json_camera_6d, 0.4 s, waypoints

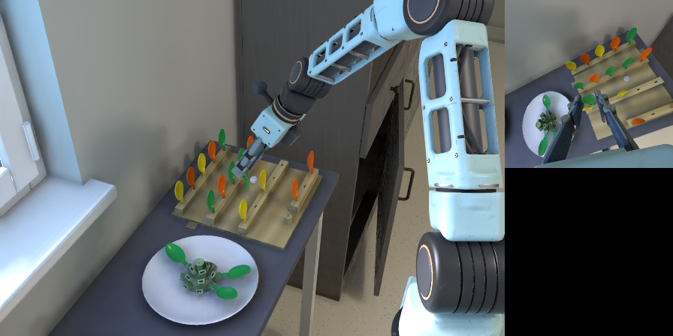R -15 -7 1302, -45 58 68, 53 -44 73, 30. Base. Camera 968, 0 -78 -62
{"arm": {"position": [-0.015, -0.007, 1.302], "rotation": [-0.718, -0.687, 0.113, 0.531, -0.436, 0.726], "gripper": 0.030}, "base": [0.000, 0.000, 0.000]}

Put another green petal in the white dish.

{"arm": {"position": [-0.048, 0.007, 1.274], "rotation": [-0.590, -0.605, 0.535, 0.776, -0.243, 0.582], "gripper": 0.029}, "base": [0.000, 0.000, 0.000]}
